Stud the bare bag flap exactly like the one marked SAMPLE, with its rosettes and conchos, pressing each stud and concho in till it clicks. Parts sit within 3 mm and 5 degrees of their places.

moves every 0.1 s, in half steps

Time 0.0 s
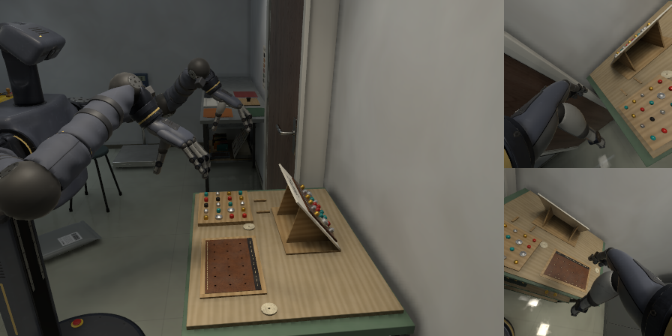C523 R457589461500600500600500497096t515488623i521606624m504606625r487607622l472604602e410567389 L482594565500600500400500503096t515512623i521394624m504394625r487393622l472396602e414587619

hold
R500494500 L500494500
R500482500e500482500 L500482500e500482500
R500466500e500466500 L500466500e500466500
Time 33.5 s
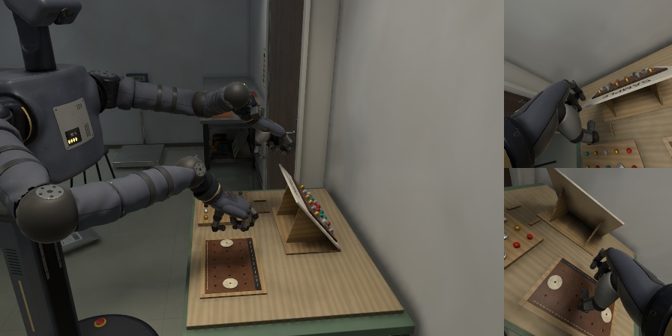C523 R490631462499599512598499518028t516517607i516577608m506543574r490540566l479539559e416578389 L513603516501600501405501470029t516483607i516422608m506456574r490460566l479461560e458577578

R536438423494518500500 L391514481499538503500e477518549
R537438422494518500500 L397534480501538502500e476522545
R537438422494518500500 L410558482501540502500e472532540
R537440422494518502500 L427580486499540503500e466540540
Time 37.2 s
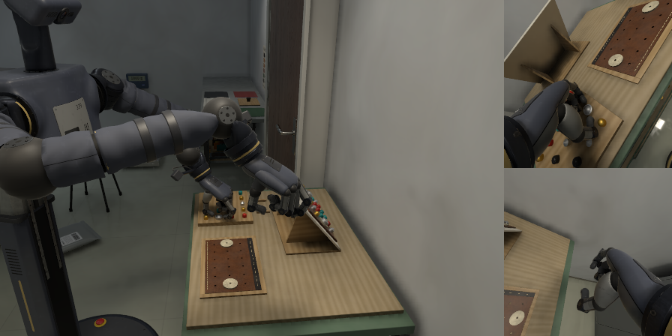C523 R512593412499600500598500479028t516517607i516577608m506543574r490540566l479539559e415556385 L475651509500600500407500536018t517476607i517430608m506456574r490459566l479461559e439598598

hold
L498500501
hold
L500502500
hold
L500504500
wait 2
L501500502t500495500i500504501
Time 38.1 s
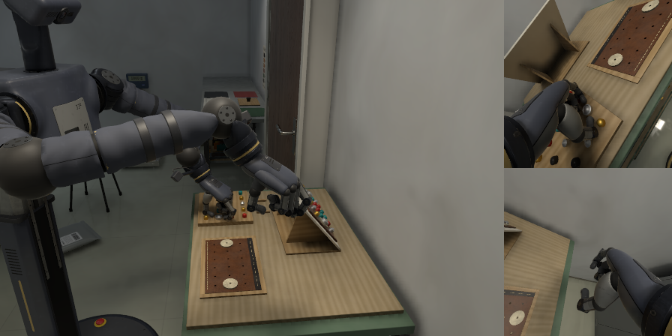C523 R512593412500600500598500479028t516517607i516577608m506543574r490540566l479539559e415556385 L475651509500600500407500536018t517476607i517430607m506456574r490460566l479461559e439598598

L503496501
L503496501i501505501
Lt501498500i501505500
Li501506500
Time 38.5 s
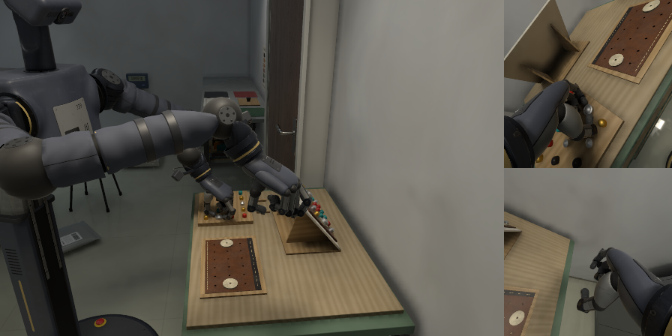C523 R512593412499600500598501479028t516517607i516577608m506543574r490540566l479539559e415556385 L475651509500600500407500536011t517471607i518435608m506456574r490460566l479461559e439598599

Lt500498500i500506500
Lt500500499i500502499
Lt500497498i501504497m500500498r500499498l500500499
Lt500494496i501506495m500500497r500500497l500500497
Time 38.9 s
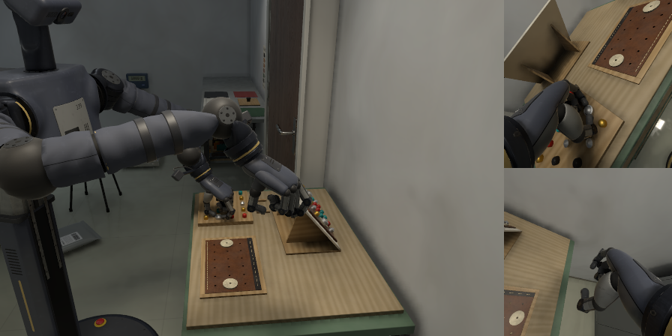C523 R512593412499600500598501479028t516517607i516577608m506543574r490540566l479539559e415556385 L475651509500600500407500536009t517471606i518438608m506456573r490460566l479461559e439598599

Lm500500497r500500497
L500492500t500492497i501509496m500500497r500500497l501500497
L500484500i502510496m500500497r500500497
L500476500m500500497r500500497l501499498
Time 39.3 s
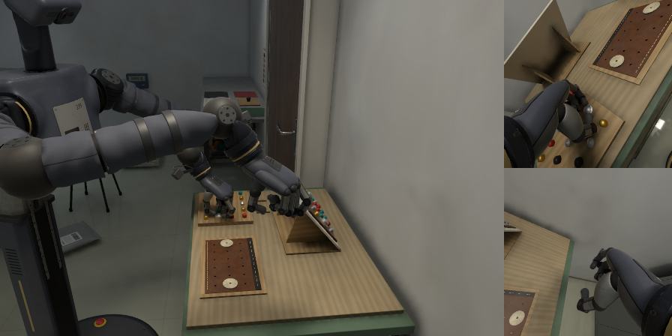C523 R512593412499600500598500479028t516517607i516577608m506543574r490540566l479539559e415556385 L475649509500600500407500536008t517470607i518437608m507456569r490460562l479461555e439598599

L500474500m500500497r500500497l500500498
L500476496
L501480487m500500497r500499497l500500498
L504484471
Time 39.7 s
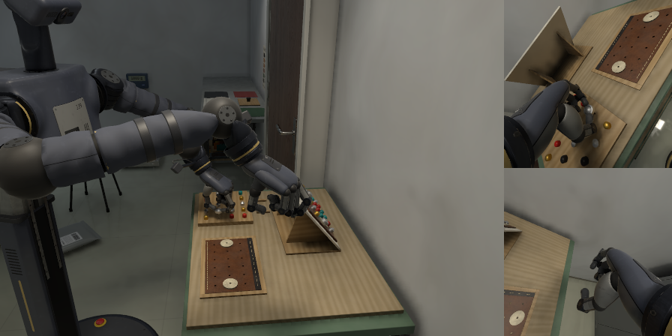C523 R512593412499600500598500479028t516517607i516577608m506543574r490540566l479539559e415556385 L475644508500600500407500536008t517470607i518438608m507456566r490460559l479460553e441596598

L509488456
L513494436m500499498r500499499l500499499e533508439
L513498420
L515500407
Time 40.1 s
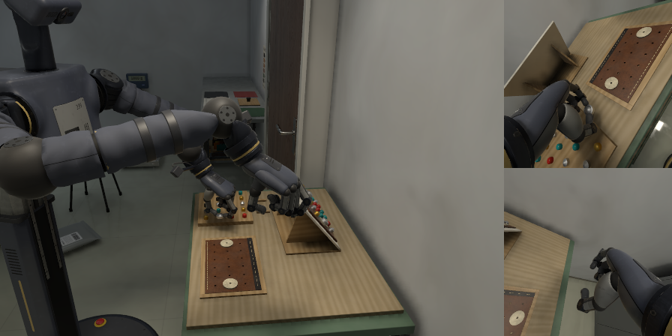C523 R512593412499600500598500479028t516517607i516577608m506543574r490540566l479539559e415556385 L477642497500600500407500536009t517470607i518438608m507455563r490459557l479460552e447598585

L516502398r499499499l500499499
L518502393
L518502393e521500396
L516502394
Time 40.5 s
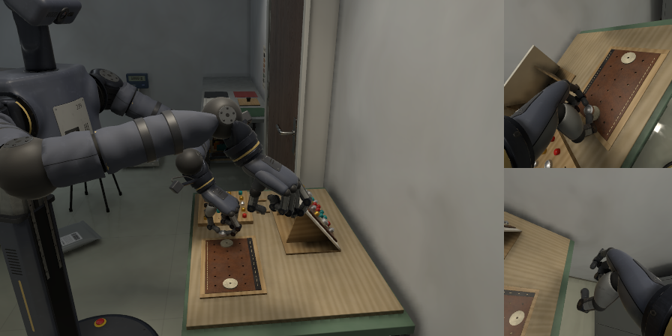C523 R512593412499600500598500479028t516517607i516577608m506543574r490540566l479539559e415556385 L481643472499600501407499536009t517470607i518438608m507455563r490458556l478458551e452601562

L519500395
L517500396
L518500398
L515502407e494476408
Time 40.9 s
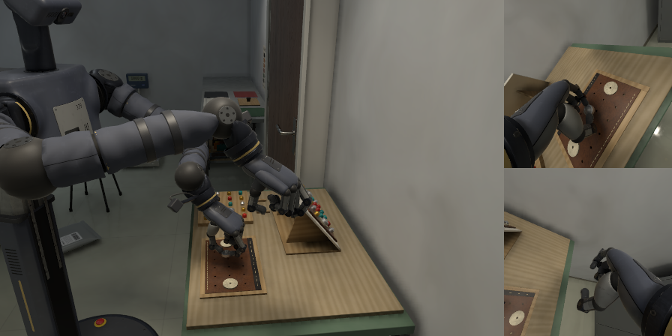C523 R512593412499600500598500479028t516517607i516577608m506543574r490540566l479539559e415556385 L485643449499600501407499536009t517470607i518438608m507455563r490458556l478458551e452599538

L512502423e500460425
L512502445e503458445
L508506465e501470463
L506508481e499486479
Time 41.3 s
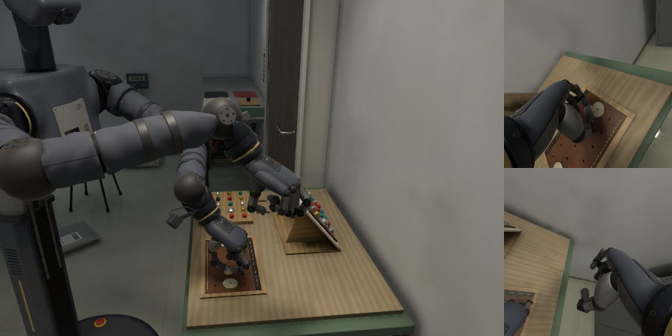C523 R512593412499600500598500479028t516517607i516577608m506543574r490540566l479539559e415556385 L487645436500600501407500536009t517470607i518438608m507455563r490458556l478458551e452591525

L503508490
L501508497
L497508499
L498508501
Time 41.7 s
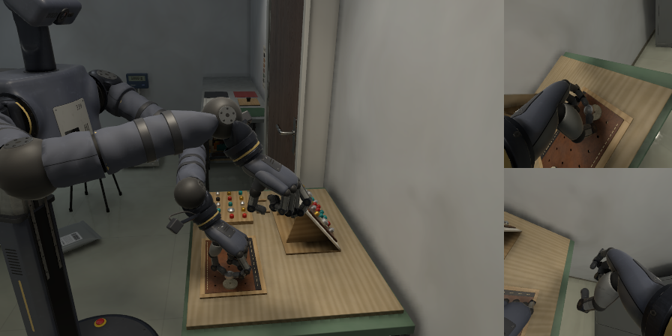C523 R512593412499600500598501479028t516517607i516577608m506543574r490540566l479539559e415556385 L487646435500600500407500536009t517470607i518438608m507455563r490458556l478458551e451591524

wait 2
L500500500
hold
L500500500
hold
L503506501
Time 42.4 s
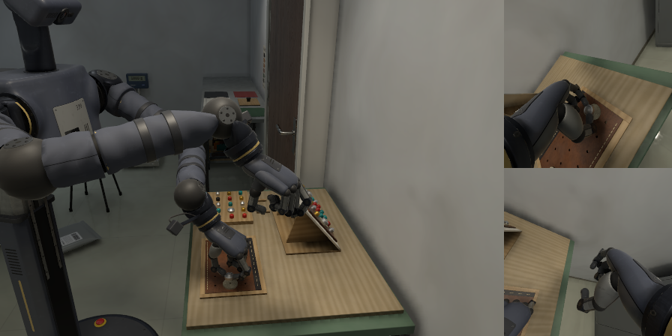C523 R512593412499600500598500479028t516517607i516577608m506543574r490540566l479539559e415556385 L487647435500600500407500536009t517470607i518438608m507455563r490458556l478458551e451592524

L504512500
L504514499
L500512500
L500510500
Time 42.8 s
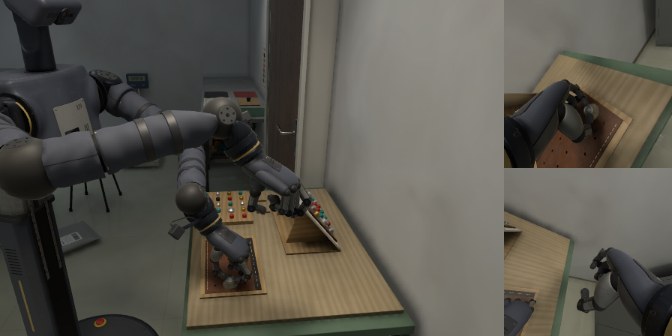C523 R512593412499600500598501479028t516517607i516577608m506543574r490540566l479539559e415556385 L488650434500600500407500536009t517470607i518438608m507455563r490458556l478458551e450593523

L501510502
hold
L500506500
hold
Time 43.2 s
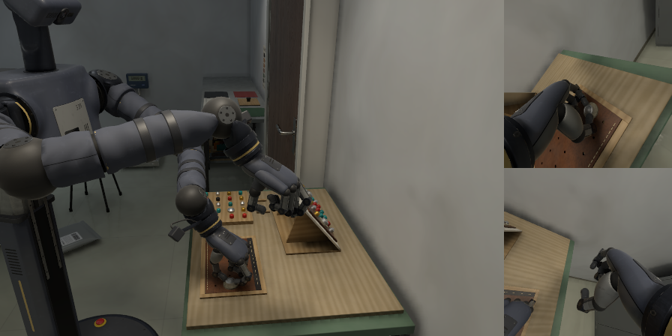C523 R512593412500600500598500479028t516517607i516577608m506543574r490540566l479539559e415556385 L488651434500600500407500536009t517470607i518437608m507455563r490458556l478458551e450594523

L500504500
hold
hold
L501514502t502489495i502513494r500499500
L501524502t502488494i502514493
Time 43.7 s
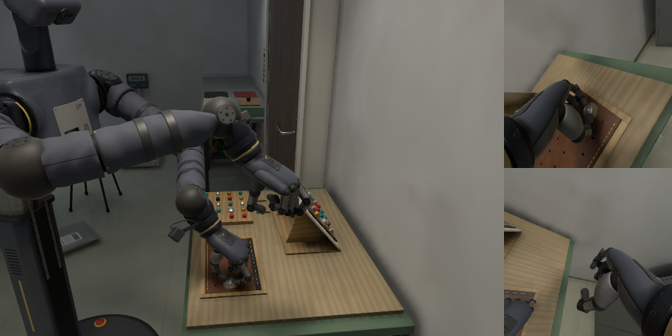C523 R512593412500600500598500479028t516517607i516577608m506543574r490540566l479539559e415556385 L488651434501600500407501536009t517470606i518437608m507455563r490457556l478458551e450594523

L501526502
L501526502
hold
hold
hold
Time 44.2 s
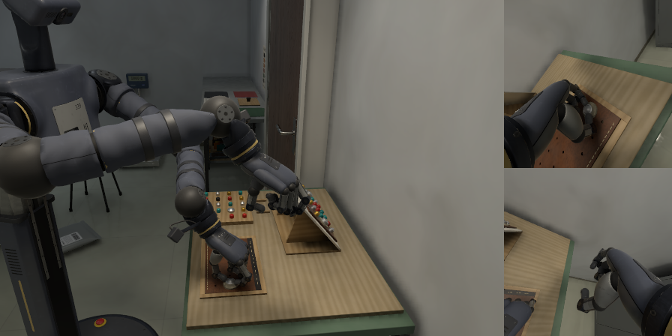C523 R512592413500600500598500480028t516517607i516577608m506543574r490540566l479539559e415556385 L488652434501600499407501536009t517470605i518437608m507455563r490457556l478458551e449594523

L503514501t501491497i502511495
L503504501t501497499i501504499
L503502501t500501500i500499500
L503498501t500503501i500498500
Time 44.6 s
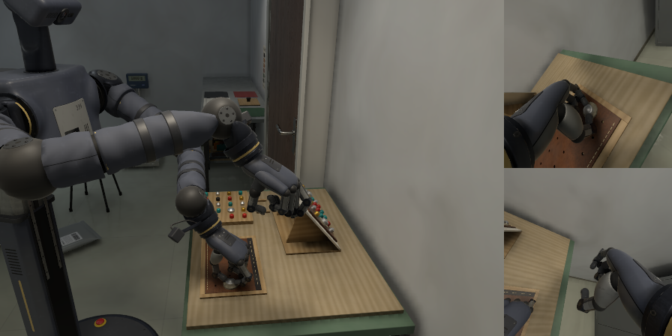C523 R512593412499600500598501479028t516517607i516577608m506543574r490540566l479539559e415556385 L488652434500600500407500536010t517470606i518436608m507455563r490457556l478458551e450594523

R500498500 L502490499t499504500i499496500
L500482500t499505501i499496500
L498474505t500503500i499496500m500501505r500502503l500501504
L499472515i500497500m500501506r500502506l500501503e515484518
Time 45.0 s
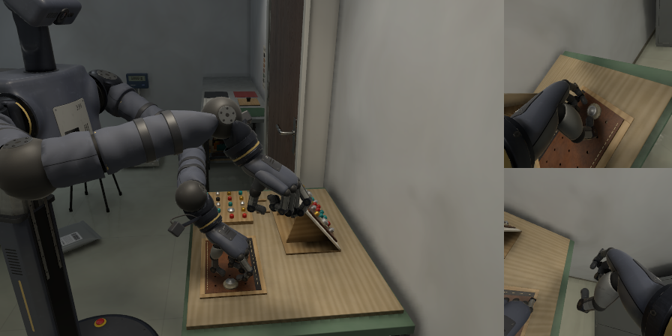C523 R512593412499600500598501479028t516517607i516577608m506543574r490540566l479539559e415556385 L488647435500600500407500536017t516475606i517431608m507456566r490458558l478459553e450593524

L498476529m500500506r500500505l501502505
L497484544t500501500m500500506r500500503l500500503
L497490563m500500505r500500502l500499503
L497496580r500500502l500500502
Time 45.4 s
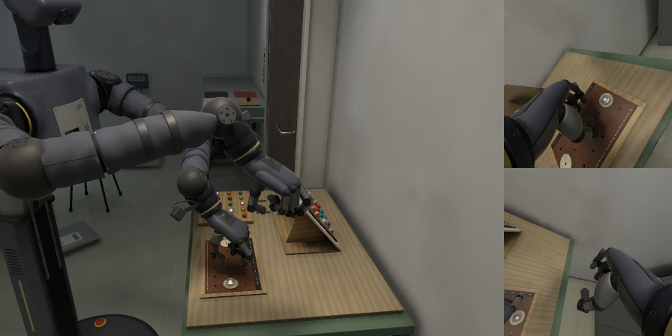C523 R512593412499600500598501480028t516517607i516577608m506543574r490540566l479539559e415556385 L488644446501600500407500536018t517476606i517430608m507456573r490459563l478459557e454592534

L494500594r500500502e516502594
L493500603m500500501r500500502
L494500605l501500501
L494502605
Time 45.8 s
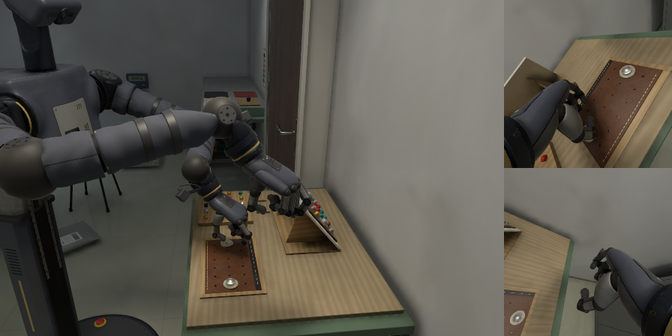C523 R512593412499600500598501480028t516517607i516577608m506543574r490540566l479539559e415556385 L486644468501600500407501536018t517476606i517430608m507456574r490459565l478460558e457593556

L494502605r500501501
L494500606l500501501e485488604
L494500606r500501501e480482601
L494502605e471482600
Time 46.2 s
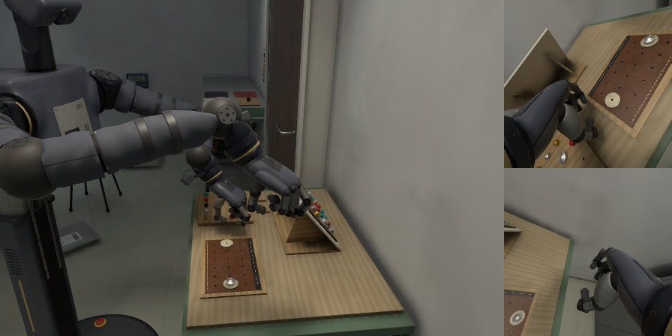C523 R512593412499600500598501480028t516517607i516577608m506543574r490540566l479539559e415556385 L485644492501600500407501536018t517476606i517430608m507456574r490460566l478461559e453591579

L494502605e463482597
L493502603e459480592
L495500591e459478581
L496500576e462480565
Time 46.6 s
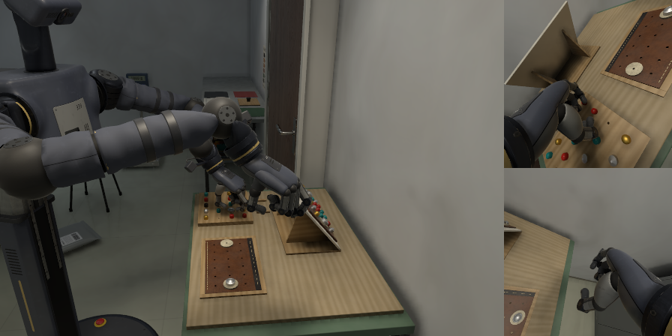C523 R512593412499600500598501480028t516517607i516577608m506543574r490540566l479539559e415556385 L484644513500600500407500536018t517476606i517430608m507456574r490460566l478461559e445587599

L497502556e470484545
L497508537
L499508520
L499508509
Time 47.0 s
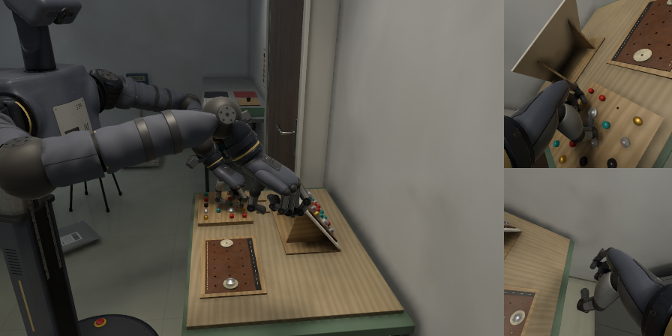C523 R512593412499600500598500479028t516517607i516577608m506543574r490540566l479539559e415556385 L484646520500600500407500536018t517476606i517430608m507456574r490460566l478461559e440585606

L501508504500498500500
L501510502
L500508500
hold
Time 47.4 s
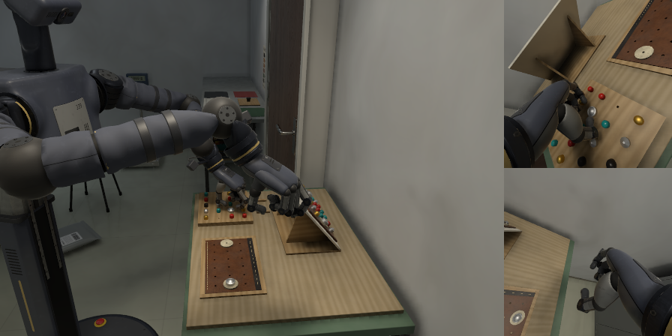C523 R512593412499600500598501479028t516517607i516577608m506543574r490540566l479539559e415556385 L484647520500600500406500535018t517476606i517430608m507456574r490460566l478461559e439585606

hold
hold
L500510500
L498518501t501496500i500505500
L498518501t501495500
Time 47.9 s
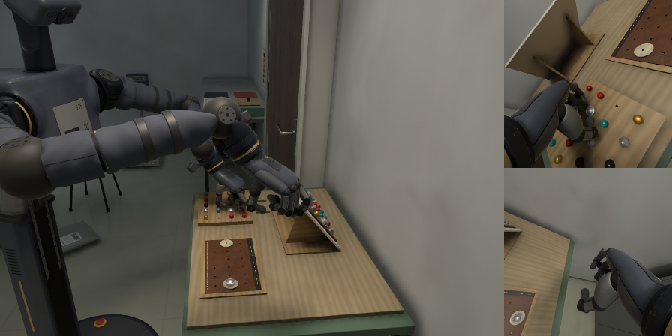C523 R512593412499600500598500479028t516517607i516577608m506543574r490540566l479539559e415556385 L484649520500600500406500535017t517476606i517431608m507456574r490460566l478461559e439586606

L500510500i501505500
Li501506500
Lt500498500i501506500
Lt500499500i500501499
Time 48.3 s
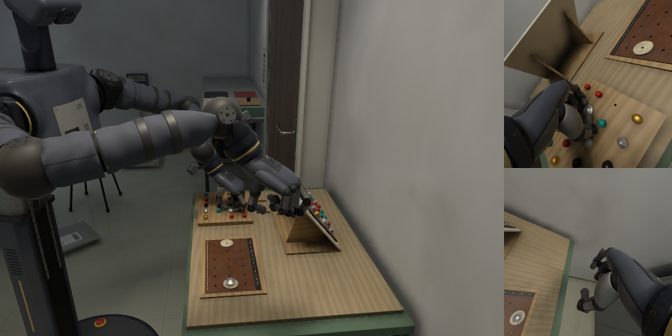C523 R512593412499600500598500479028t516517607i516577608m506543574r490540566l479539559e415556385 L484651520500600500406500535010t517472607i518438609m507456574r490460566l478461559e439587606

Lt500499499i500502498m500500499r500500499
Lt500496498i501505497m500500497r500500497l501499498
Lt500494497i501507496
Li501507497m500500497r500500497l501499497
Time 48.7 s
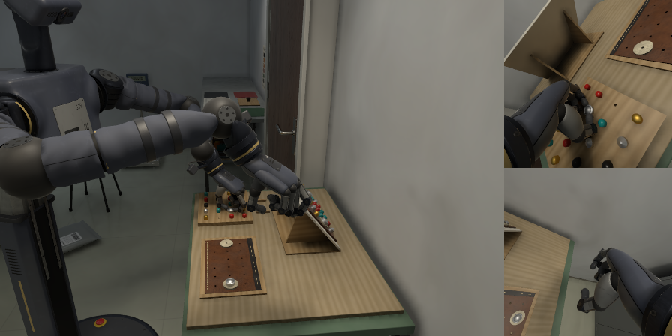C523 R512593412499600500598500479028t516517607i516577608m506543574r490540566l479539559e415556385 L484651520500600500406500535009t517471606i518438608m507456572r490460564l479460558e439587606

Lt501493497i502509496m500500497r500500497
L500494500m500500497r500500497l500500498
L500486500m500500497r500500497l500500498
L500476500
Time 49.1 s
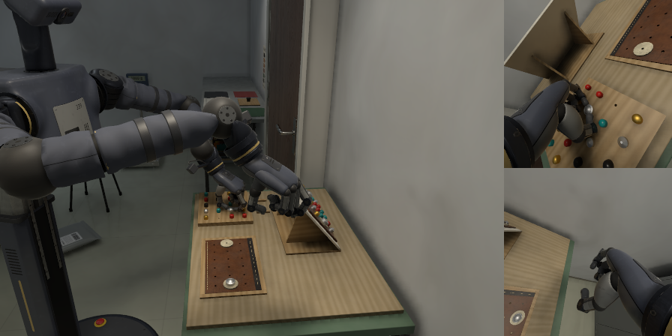C523 R512593412499600500598501479028t516517607i516577608m506543574r490540566l479539559e415556385 L484649520500600500406500535009t518470607i519437608m507456568r490460560l479460555e439587606

L500472500m500500497r500499497l500499498
L500474496
L500480489m500500497r500499498l500499498
L499484475
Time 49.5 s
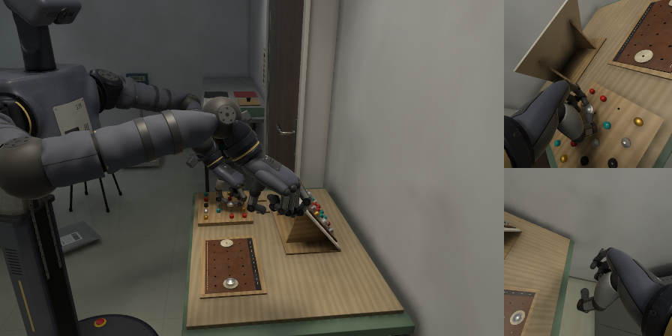C523 R512593412499600500598500479028t516517607i516577608m506543574r490540566l479539559e415556385 L484645520500600500406500535009t518470607i519437608m507456565r490459558l478459553e440585606

L501490461
L501494444m500499499r500499499l500499499e533508456
L499498432e539510443
L499500422
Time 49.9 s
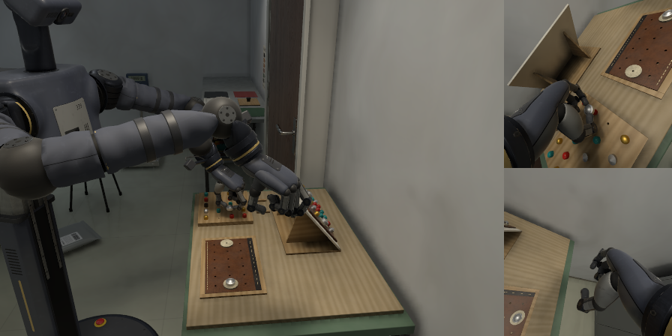C523 R512593412499600500598500479028t516517607i516577608m506543574r490540566l479539559e415556385 L484643508500600500406500535009t518470607i519437608m507455563r490458557l478458551e446587597

L500502413r499499499
L499502411
L498502413
L499502422e521510424
